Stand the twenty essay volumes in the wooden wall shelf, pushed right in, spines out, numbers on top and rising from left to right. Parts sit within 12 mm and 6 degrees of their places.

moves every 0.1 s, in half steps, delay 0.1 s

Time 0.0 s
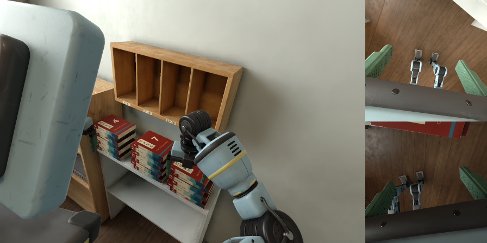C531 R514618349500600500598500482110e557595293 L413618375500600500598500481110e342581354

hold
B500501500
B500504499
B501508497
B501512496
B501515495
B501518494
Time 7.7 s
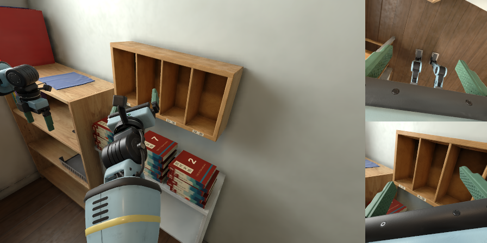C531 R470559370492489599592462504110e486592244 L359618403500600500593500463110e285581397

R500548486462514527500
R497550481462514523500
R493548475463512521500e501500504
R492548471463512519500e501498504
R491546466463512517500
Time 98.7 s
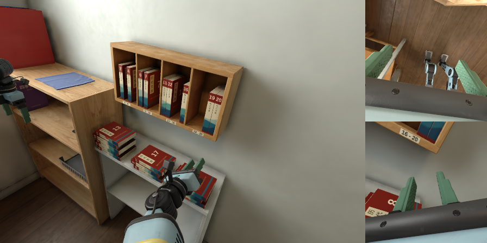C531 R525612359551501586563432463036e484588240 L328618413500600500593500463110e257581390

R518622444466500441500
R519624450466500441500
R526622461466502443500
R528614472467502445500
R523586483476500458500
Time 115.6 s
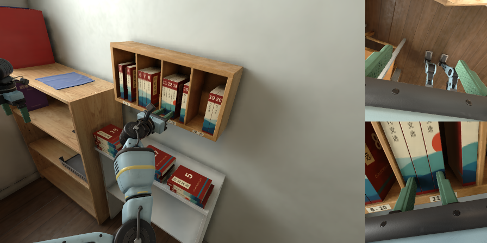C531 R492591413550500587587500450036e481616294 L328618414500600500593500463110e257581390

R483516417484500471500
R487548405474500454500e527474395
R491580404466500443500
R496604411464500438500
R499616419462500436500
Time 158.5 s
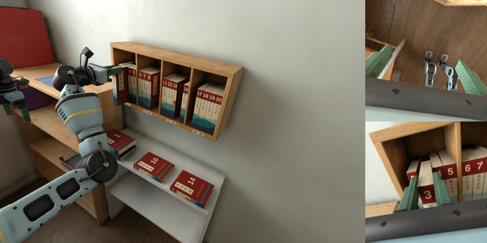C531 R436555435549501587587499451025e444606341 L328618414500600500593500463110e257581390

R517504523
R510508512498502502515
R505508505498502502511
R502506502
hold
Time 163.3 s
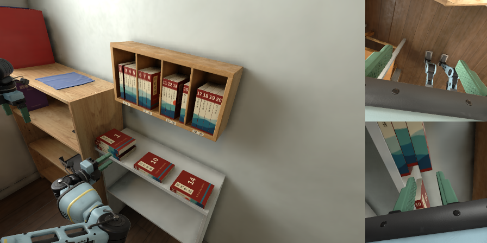C531 R429655402551501586501400500036e462640309 L328618414500600500593500463110e257581390

R520498533
R528498546
R530502549
R530500547e497486520
R525498540e498486518
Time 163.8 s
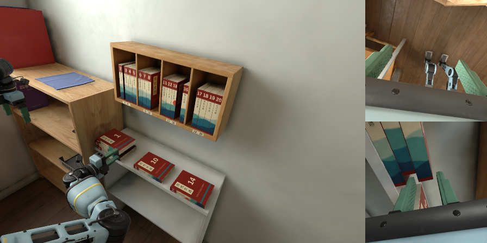C531 R435655412551501586501400500036e461638312 L328618414500600500593500463110e257581390

R516500529e496492512
R508500517500500500464
R503500506
hold
hold
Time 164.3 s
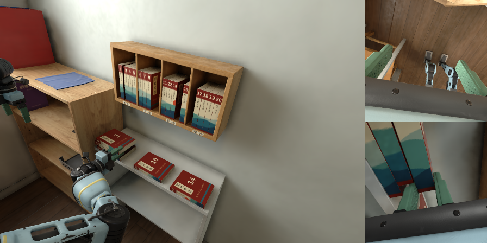C531 R438655417551501586501400500026e460636315 L328618414500600500593500463110e257581390

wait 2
R497488494
R492474487502500502500
R485452478508496517500
R480432473513490534500
R474416480519486553500e529480478
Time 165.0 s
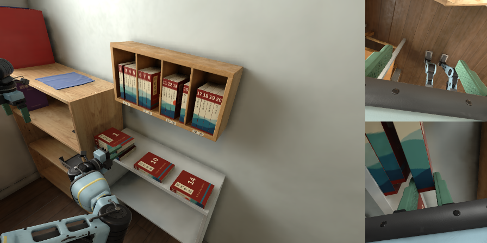C531 R437650415550503586505400500026e462635313 L328618414500600500593500463110e257581390

R475410490521484566500e527478484
R476408501523482570500e522482485
R477410505523480570500e518486486
R479410507523480570500e512490490
R479410509523480570500e507494493
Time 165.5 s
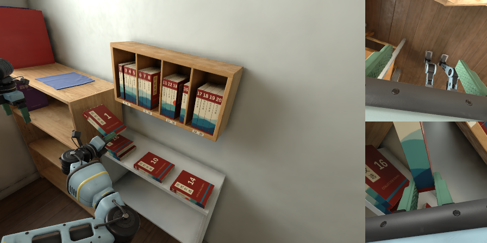C531 R430628413532512594559420490026e469630309 L328618414500600500593500463110e257581390

R478412513523482570500e502496500
R482414516523482570500e497500504
R485414522523480568500e493504507
R490420525522482562500e488506512
R495438522516486547500e488506514
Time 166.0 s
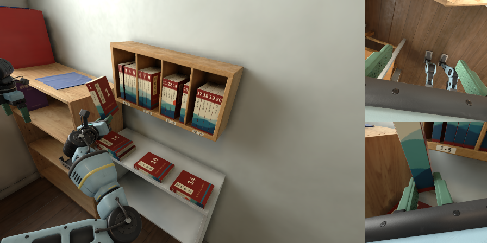C531 R425605417508506599596474494026e469629309 L328618414500600500593500463110e257581390

R498458516512492532500e490506511
R499478508508496515500
hold
hold
R500498500
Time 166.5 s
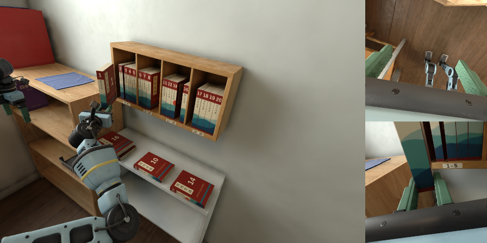C531 R424596421500499600600500500026e467630311 L328618414500600500593500463110e257581391

hold
R503498508
R511498524
R516498531
R515496522504500501500
R513498508
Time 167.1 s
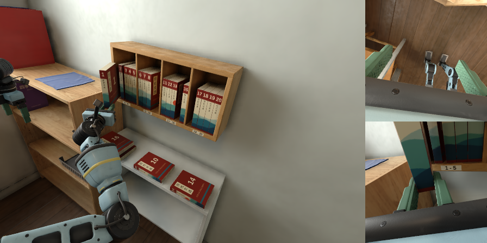C531 R426596425500499600600500500026e467629313 L328618414500600500593500463110e257581390

R519498497
R521498493
R517496492502504500500
R496498501500518500500
R476500513500544500500e428528565
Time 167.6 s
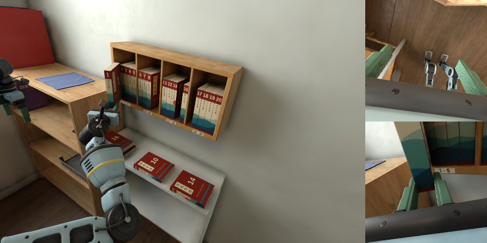C531 R430596425500498600600500500026e468628311 L328618414500600500593500463110e257581390

R465500521502562502500e394526592
R464500527502564502500
R474496527502550502500
R485496522502530500500
R494496515502514500500
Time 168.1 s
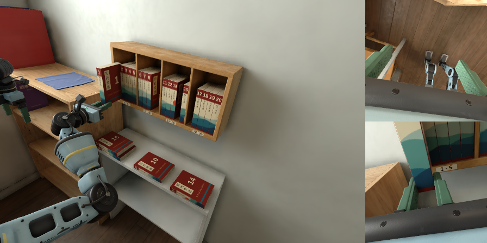C531 R422596431544499590590501456026e444632331 L327618414500600500593500463110e257581391

hold
hold
hold
R506498515500502500500
R513496534498502502500
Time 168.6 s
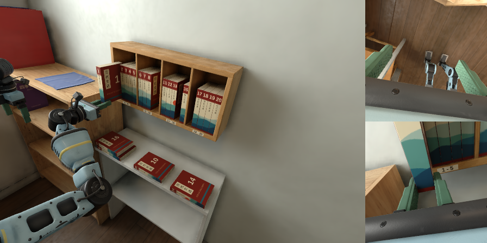C531 R421595433550499587587501450026e440631334 L328618414500600500593500463110e257581391

R522496547
R527498550
R526502546e501478510
R519500535e501480508
R511502520e499492504
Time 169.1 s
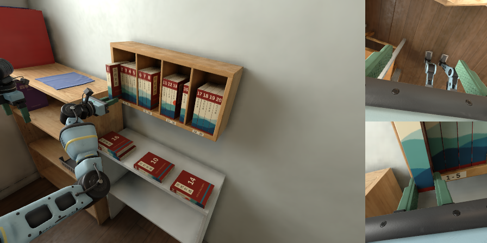C531 R427596444551501586586500449026e438626338 L328618414500600500593500463110e257581390

R505504511500500500514e498500502
R501504504500500500510
hold
hold
R499502496
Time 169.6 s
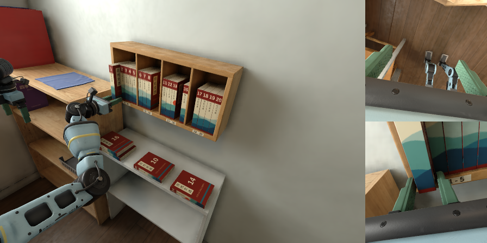C531 R428596447550501586586501450036e437625339 L328618414500600500593500463110e257581391

R489496478
R480490459
R487482452
R502476458
R516476472
